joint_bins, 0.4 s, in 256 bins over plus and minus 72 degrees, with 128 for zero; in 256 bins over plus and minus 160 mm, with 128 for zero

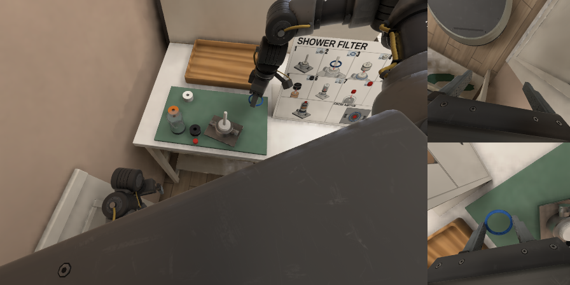R joints 92 49 -113 107 -68 -5 106, 475 -355 877, 0 0 -100, -66 75 0, 56. L joints -8 2 -13 104 -14 -99 18, 335 185 665, -4 5 -100, 16 99 4, 110. Torso joints 765. Camera 107 -24 1439, 40 -16 -90, -38 -93 0

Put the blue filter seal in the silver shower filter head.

145 118 126 148 124 137 133 111 128 128 128 128 128 128 128 255 128
